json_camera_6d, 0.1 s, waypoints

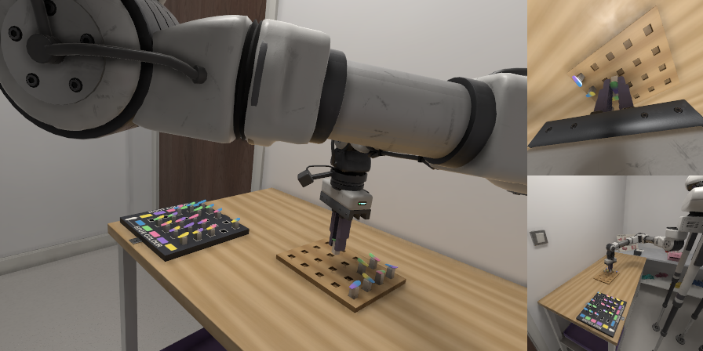R 151 137 680, -9 96 27, -32 -28 90, 12. Base. Camera 382, 9 -96 -27
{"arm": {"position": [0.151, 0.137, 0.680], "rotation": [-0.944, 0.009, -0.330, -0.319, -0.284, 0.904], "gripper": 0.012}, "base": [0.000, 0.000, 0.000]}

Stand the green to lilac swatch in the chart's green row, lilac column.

{"arm": {"position": [0.089, 0.117, 0.719], "rotation": [-0.954, -0.157, 0.257, 0.288, -0.232, 0.929], "gripper": 0.009}, "base": [0.000, 0.000, 0.001]}
